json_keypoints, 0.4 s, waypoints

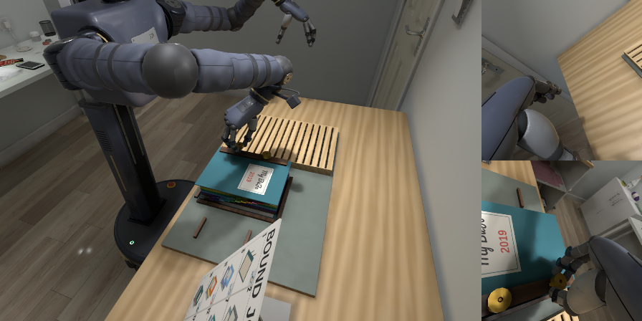R 445 -140 107, -9 3 -100, -70 -71 4, 14, tips 15 32 124, 24 62 124, 5 61 125, -10 43 56, -22 42 51. L 514 325 249, 0 0 -100, -100 0 0, 96, tips 15 12 123, 21 -106 124, 4 -106 125, -12 -107 122, -28 -104 102. Base. Camera 634 -723 578, -23 72 -65, 96 29 -2
{"right": {"points": [455.7, -143.5, 226.7, 456.8, -127.9, 106.5, 432.7, -152.4, 108.0], "thumb": [15.2, 32.0, 123.7], "index": [24.1, 61.6, 124.4], "middle": [5.3, 61.2, 124.6], "ring": [-9.9, 43.0, 56.2], "little": [-21.9, 42.0, 50.8]}, "left": {"points": [513.7, 325.1, 369.1, 455.7, 325.1, 249.2, 571.7, 325.1, 249.1], "thumb": [15.1, 12.0, 123.1], "index": [21.1, -105.7, 124.2], "middle": [4.0, -106.2, 125.3], "ring": [-12.5, -106.9, 121.5], "little": [-28.1, -104.4, 102.2]}, "base": [0.0, 0.0, 0.000]}

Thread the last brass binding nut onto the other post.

{"right": {"points": [455.9, -143.1, 218.6, 452.2, -132.7, 98.6, 437.8, -147.3, 99.6], "thumb": [16.0, 57.0, 113.6], "index": [21.4, 49.6, 119.6], "middle": [5.4, 50.0, 119.6], "ring": [-10.0, 43.2, 56.1], "little": [-21.2, 40.9, 52.2]}, "left": {"points": [514.1, 324.4, 369.7, 456.0, 324.4, 249.7, 572.0, 324.4, 249.7]}}
